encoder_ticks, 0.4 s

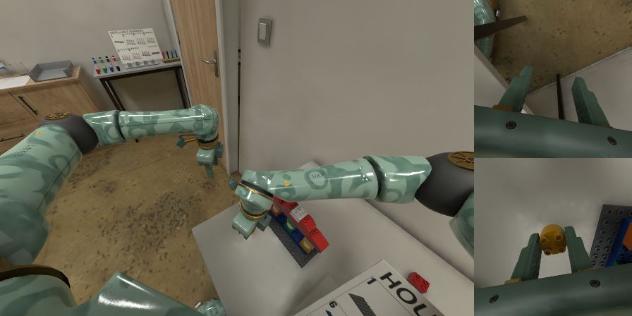R joints 97 2 -109 105 -124 86 10, 361 48 816, 1 1 -100, 94 -35 1, 30. L joints 88 47 -88 101 112 -102 5, 508 236 855, 1 0 -100, 99 16 1, 52. Torso joints 264. Base. Camera 174 26 1301, 66 23 -71, 32 -95 0
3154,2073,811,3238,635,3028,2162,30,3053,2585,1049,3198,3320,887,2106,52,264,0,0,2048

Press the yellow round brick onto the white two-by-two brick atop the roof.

3262,2143,902,3307,724,3115,2183,0,3053,2585,1049,3198,3320,887,2107,52,264,0,0,2048
